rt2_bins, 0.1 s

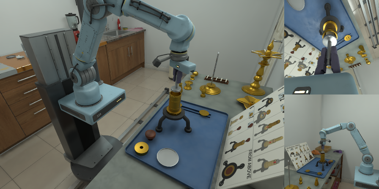R 583 69 258, -1 1 -100, -89 45 1, 11. Base. Camera 786 -509 552, -46 71 -52, 85 53 -3

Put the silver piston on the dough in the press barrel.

0 128 128 123 128 128 128 255 128 128 128
